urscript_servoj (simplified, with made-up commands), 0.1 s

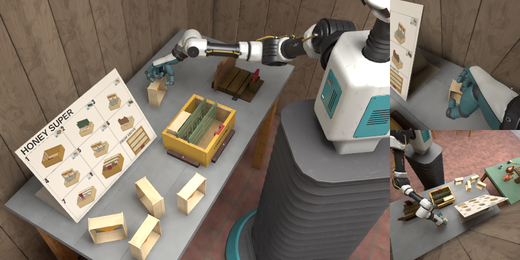R joints 12 45 83 55 -52 27, 524 -471 122, 21 44 -87, 91 -42 0, 28, tips 16 17 107, 16 77 108, 6 43 74, -10 40 66, -22 39 59. Torso joints 402. Base. Camera 508 672 1163, -7 -65 -76, -99 11 0
servoj([0.2011, 0.7809, 1.4522, 0.9686, -0.9001, 0.4667])
rq_move(180)
set_thumb([0.016, 0.017, 0.107])
set_index([0.016, 0.077, 0.108])
set_middle([0.006, 0.043, 0.074])
set_ring([-0.010, 0.040, 0.066])
set_little([-0.022, 0.039, 0.059])
set_torso([0.402])
set_base([0.000, 0.000, 0.0000])

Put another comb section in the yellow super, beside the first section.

servoj([0.3179, 0.7867, 1.2768, 1.0733, -0.9312, 0.2699])
rq_move(181)
set_middle([0.006, 0.043, 0.073])
